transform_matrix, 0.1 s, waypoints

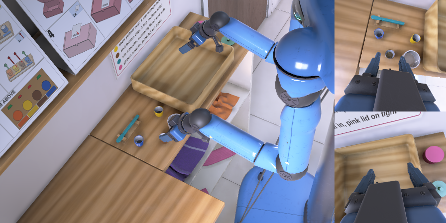R 495 -366 116, 60 -22 -77, -34 -94 0, 94. L 492 62 84, 60 -23 -77, -35 -94 0, 54. Base. Camera 139 1037 1554, 20 -57 -79, -97 -21 -10
right matrix: 0.721 -0.340 0.604 0.495 -0.260 -0.940 -0.218 -0.366 0.642 0.000 -0.767 0.116; gripper: 0.094
left matrix: 0.719 -0.345 0.603 0.492 -0.262 -0.938 -0.225 0.062 0.643 0.004 -0.765 0.084; gripper: 0.054
base: 0.000 0.000 0.000

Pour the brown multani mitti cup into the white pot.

right matrix: 0.721 -0.340 0.603 0.494 -0.260 -0.940 -0.218 -0.366 0.642 0.001 -0.767 0.116
left matrix: 0.718 -0.355 0.599 0.493 -0.272 -0.935 -0.228 0.061 0.640 0.000 -0.768 0.083
base: 0.000 0.000 -0.001
